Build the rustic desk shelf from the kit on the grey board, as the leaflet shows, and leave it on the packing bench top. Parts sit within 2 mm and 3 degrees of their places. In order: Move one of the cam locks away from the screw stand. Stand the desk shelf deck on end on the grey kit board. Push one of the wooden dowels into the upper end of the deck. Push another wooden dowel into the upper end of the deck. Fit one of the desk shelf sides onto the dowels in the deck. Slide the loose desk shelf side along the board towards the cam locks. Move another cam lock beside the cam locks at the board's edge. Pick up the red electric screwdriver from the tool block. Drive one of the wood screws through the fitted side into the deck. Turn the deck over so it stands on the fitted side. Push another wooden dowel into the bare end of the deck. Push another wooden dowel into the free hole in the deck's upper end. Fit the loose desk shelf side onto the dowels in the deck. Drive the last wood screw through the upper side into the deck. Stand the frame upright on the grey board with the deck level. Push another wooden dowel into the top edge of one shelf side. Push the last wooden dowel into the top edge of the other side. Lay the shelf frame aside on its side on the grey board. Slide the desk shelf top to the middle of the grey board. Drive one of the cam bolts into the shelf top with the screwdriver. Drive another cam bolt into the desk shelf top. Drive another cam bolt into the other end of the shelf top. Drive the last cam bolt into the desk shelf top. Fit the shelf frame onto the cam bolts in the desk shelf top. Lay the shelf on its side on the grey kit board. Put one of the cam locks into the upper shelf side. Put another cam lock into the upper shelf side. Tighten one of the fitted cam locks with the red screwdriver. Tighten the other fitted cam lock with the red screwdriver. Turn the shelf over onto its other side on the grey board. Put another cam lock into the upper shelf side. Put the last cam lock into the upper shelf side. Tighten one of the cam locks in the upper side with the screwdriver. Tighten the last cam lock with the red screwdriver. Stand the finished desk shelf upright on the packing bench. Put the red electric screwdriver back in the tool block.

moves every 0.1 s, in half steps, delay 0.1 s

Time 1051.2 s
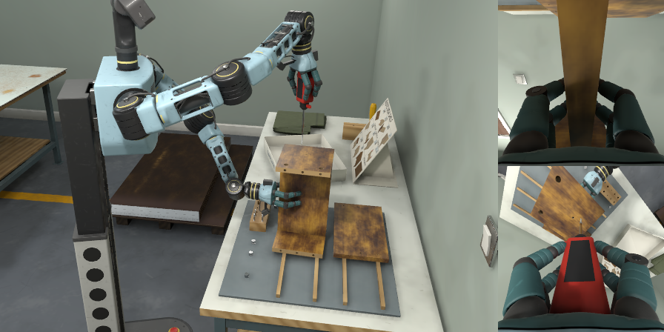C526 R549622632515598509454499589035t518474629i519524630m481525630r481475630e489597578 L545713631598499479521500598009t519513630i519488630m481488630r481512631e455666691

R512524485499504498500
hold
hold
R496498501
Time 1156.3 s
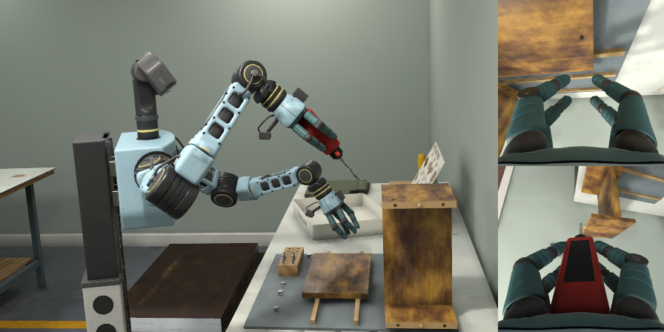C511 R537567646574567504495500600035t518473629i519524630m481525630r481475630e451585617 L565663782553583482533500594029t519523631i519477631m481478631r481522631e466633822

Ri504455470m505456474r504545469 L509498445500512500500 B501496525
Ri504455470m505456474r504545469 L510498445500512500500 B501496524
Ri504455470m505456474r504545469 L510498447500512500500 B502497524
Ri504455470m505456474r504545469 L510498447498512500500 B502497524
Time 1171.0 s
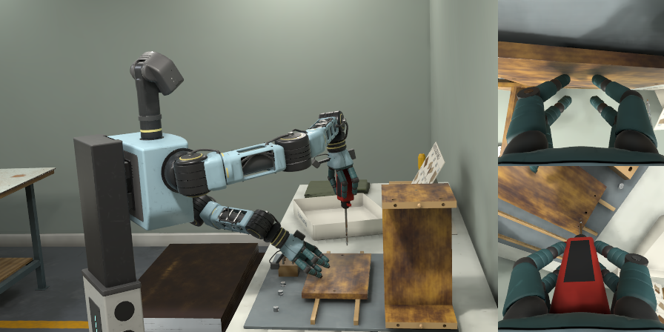C511 R567632782516599506466500594035t518473629i519524630m481525630r481475630e518586715 L538677742578562495507500600030t519523631i519477631m481478631r481522631e444643802

R526530504i504455470m505456474r504545469
Ri504455470m505456474r504545469
Ri504455470m505456474r504545469
Ri504455470m505456474r504545469
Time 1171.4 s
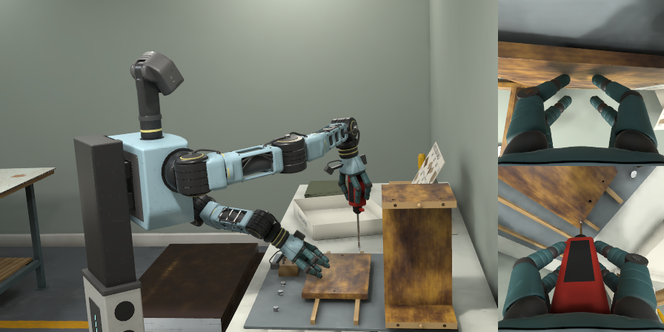C511 R572637783517598507460500592035t518473629i519524630m481525630r481475630e517588718 L538677742578562495507500600030t519523631i519477631m481478631r481522631e444643802

R500498498500500500500i504455470m505456474r504545469
Ri504455470m505456474r504545469
Ri504455470m505456474r504545469 Li500494501
R498498500i504455470m505456474r504545469
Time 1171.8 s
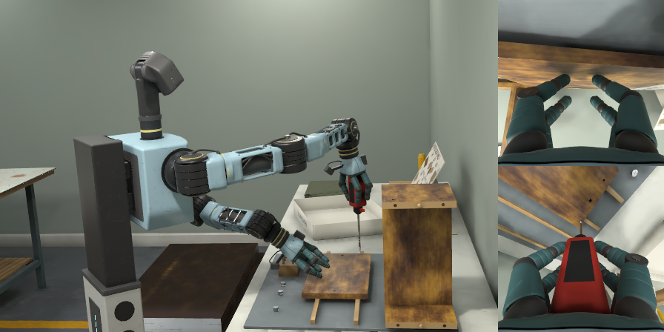C511 R572637783517598507460500592035t518473629i519524630m481525630r481475630e517588718 L538677742578562495507500600030t519523631i519477631m481478631r481522631e444643802

Ri504455470m505456474r504545469
R498500498i504455470m505456474r504545469 Li500494502
R499504496i504455470m505456474r504545469
R500510492500500502500i504455470m505456474r504545469
R500512492i504455470m505456474r504545469
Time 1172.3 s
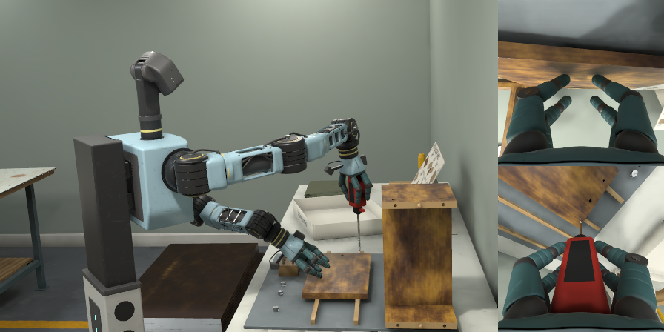C511 R572637783517598507460500592035t518473629i519524630m481525630r481475630e517588717 L538677742578562495507500600030t519523631i519477631m481478631r481522631e444643802

R499510494i504455470m505456474r504545469
R498508498i504455470m505456474r504545469 Lt502504502
Ri504455470m505456474r504545469
Ri504455470m505456474r504545469
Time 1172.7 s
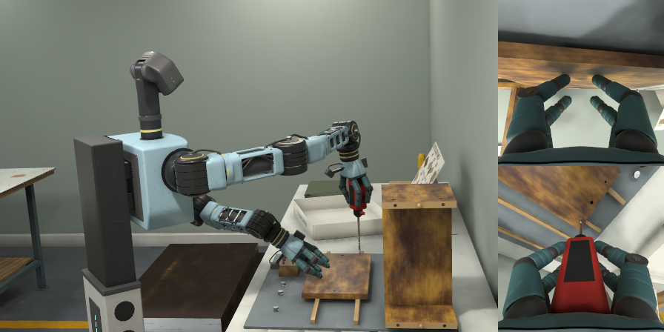C511 R572639782516599506460500592035t518473629i519524630m481525630r481475630e518589717 L538677742578562495507500600029t519523631i519477631m481478631r481522631e444643802

R500500500i504455470m505456474r504545469
Ri504455470m505456474r504545469 Lt501505501
Ri504455470m505456474r504545469
Ri504455470m505456474r504545469
Ri504455470m505456474r504545469
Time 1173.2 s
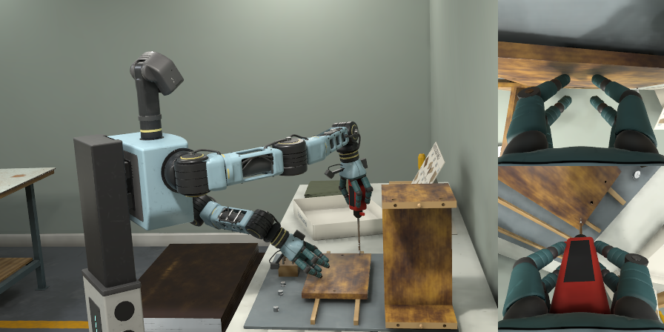C511 R572639782516599506460500592035t518473629i519524629m481525630r481475630e517589717 L538677742578562495507500600029t519523631i519477631m481478631r481522631e444643802

Ri504455470m505456474r504545469
Ri504455470m505456474r504545469
Ri504455469m505456474r504545469
R500500498i504455469m505456474r504545469
R500502498i504455470m505456474r504545469 Li500493501
R500506498i504455470m505456474r504545469 Lt501505500
R500506498i504455470m505456474r504545469
R500506498i504455470m505456474r504545469
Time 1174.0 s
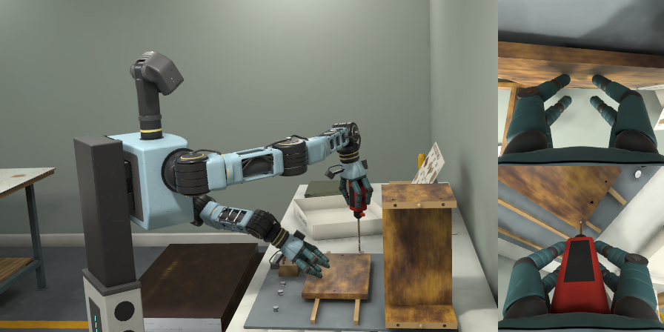C511 R572640782516599506460500592035t518473629i519524630m481525630r481475630e518590717 L538677742578562494507500600030t519523631i519478631m481478631r481522631e444643802

Ri504455469m505456474r504545469
R498500500i504455470m505456474r504545469
Ri504455470m505456474r504545469
Ri504455470m505456474r504545469
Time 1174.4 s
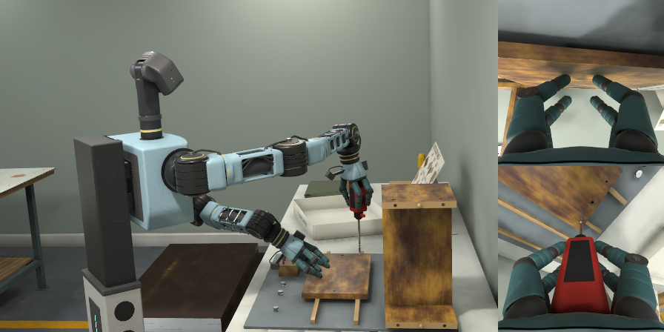C511 R572641782516599506460500592035t518473629i519524629m481525630r481475630e518590717 L538677742578562494507501600030t519524630i519478631m481478631r481522631e444643802

Ri504455470m505456474r504545469 Lt502504502i500492502
Ri504455470m505456474r504545469
R500506500i504455470m505456474r504545469
R500512500i504455469m505456474r504545469
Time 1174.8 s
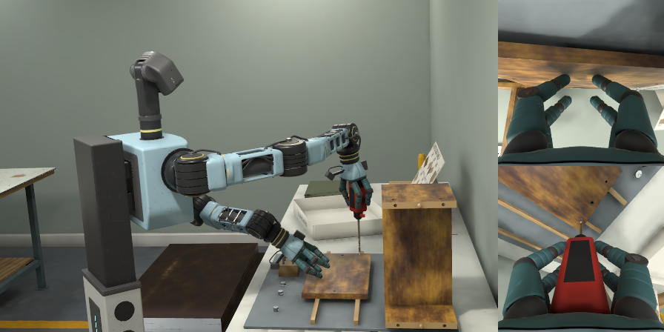C511 R572641782516598507460500592035t518473629i519524629m481525630r481475630e518590717 L538677742578562495507500600030t519523631i519477631m481478631r481522631e444643802

R500518498i504455469m505456474r504545469
R500522498i504455469m505456474r504545469
R502524498i504455470m505456474r504545469
R502526498t501531486i500456472m500455472r500544473
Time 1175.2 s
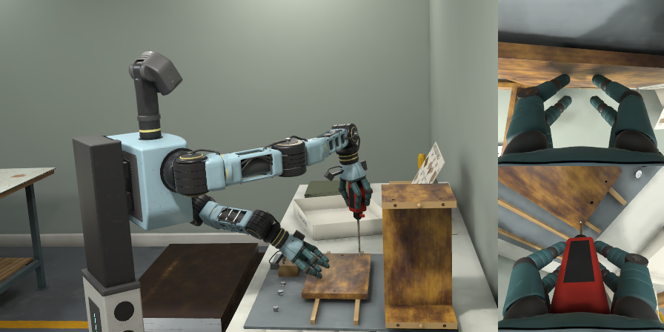C511 R571641782517598507460500592035t518473629i519524629m481525630r481476630e518590717 L537677742579562495507500600030t519523631i519477631m481478631r481522631e444643802

R502528498
Lt501504501
R504528499
hold
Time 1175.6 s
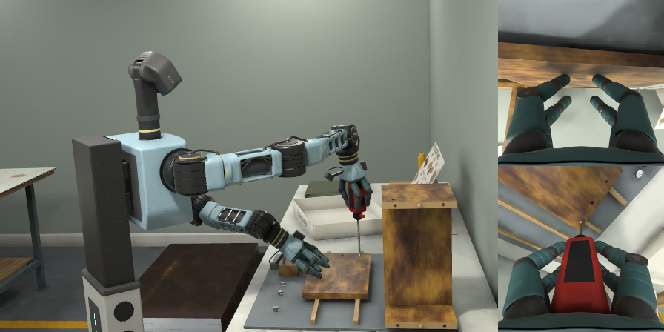C511 R571641782517598507460500592034t518473629i519524629m481525630r481475630e518591717 L537677742579561494507500600030t519523631i519477631m481478631r481522631e444643802

R502528500
R502528500
R502528498
R504528499
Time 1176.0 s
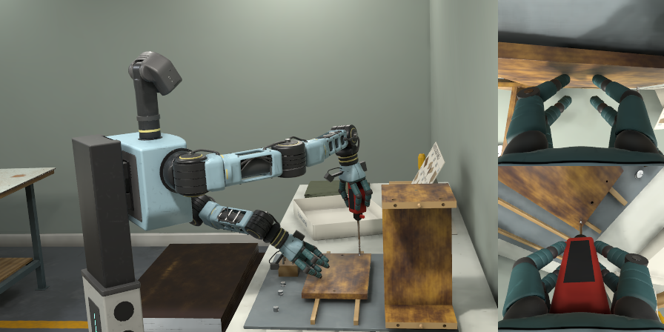C511 R571642782517598507460500591035t518473629i519524629m481525630r481476630e518591717 L537677742579562494507500600030t518523631i519477631m481478631r481522631e444643802

R504528499
hold
R502528498 Lt502503500
R502528498
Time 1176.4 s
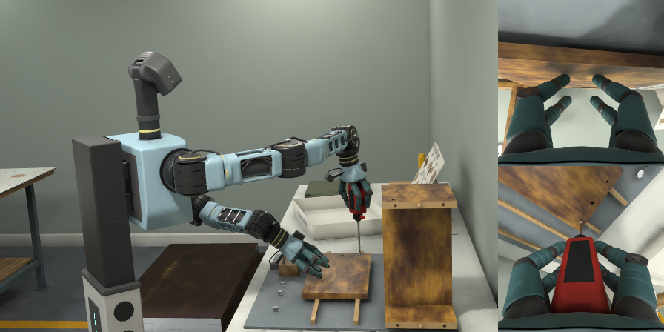C511 R572642782517598507459500591035t518473629i519524629m481525630r481476630e518591717 L537677742579562494507500600030t518523631i519477631m481478631r481522631e444643802

R502528498
R502528498
hold
hold
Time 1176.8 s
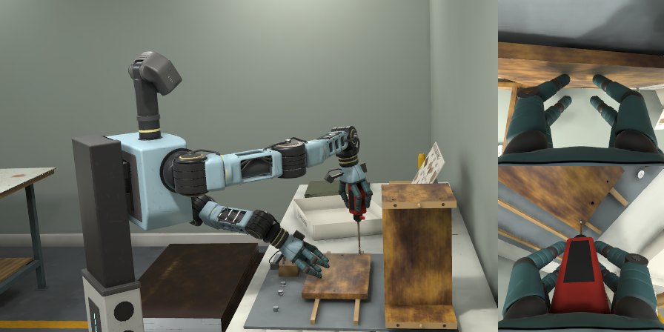C511 R571643782517598507459500591035t518473629i519524629m481525630r481476630e518591717 L537677742579562494507500600031t519524631i519477631m481478631r481522631e444643802

hold
R504526499 Lt501502501
hold
hold
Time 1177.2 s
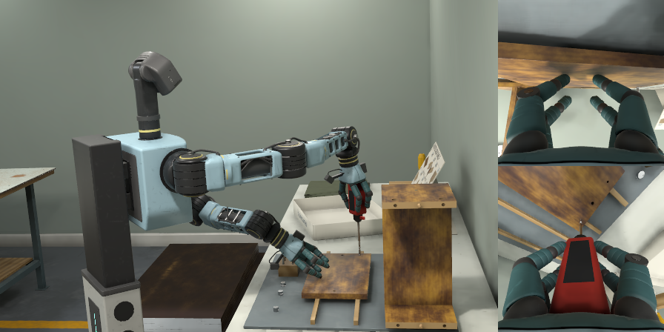C511 R571643782517598507459500591035t518473629i519524629m481525630r481476630e518591717 L537677742579562494507500600031t519524631i519477631m481478631r481522631e444643802

R502500498
R496476499500506502500
R468458495500514502500
R428446490500524502500
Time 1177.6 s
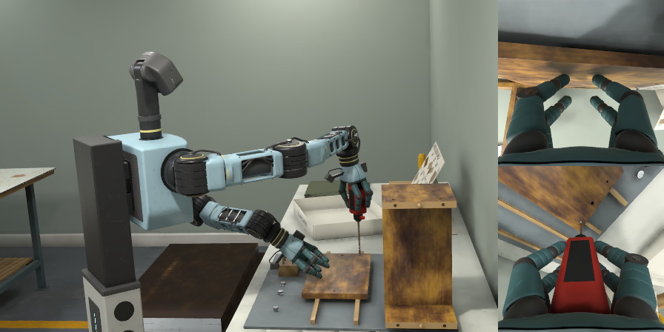C511 R571640782516598506461500592035t519473629i519524629m481525630r481475630e518590715 L537677742578562494507501600031t519523631i519476631m481478631r481522631e444643802

R395448482500532500500
R380460479500536500500e518478440
R375466480500536502500 Li500494501
R375470482500536502500 Li500494501
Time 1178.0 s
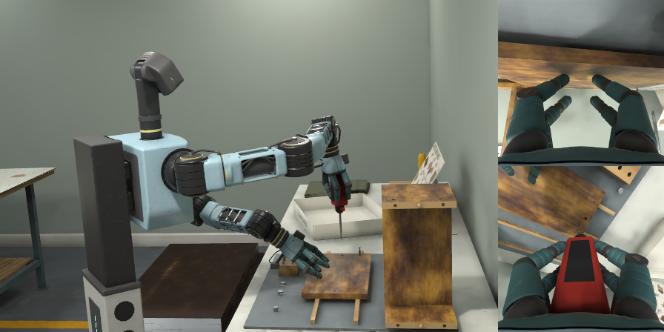C511 R552633780518598504479500598035t519473629i519524629m481525630r481475630e522587704 L537677742578562494507500600031t519523631i519476631m481478631r481522631e444643802

R375470482500536502500 Li500495501
R375470482500538502500
R373472481500538502500
R377480482500536502500e497484503
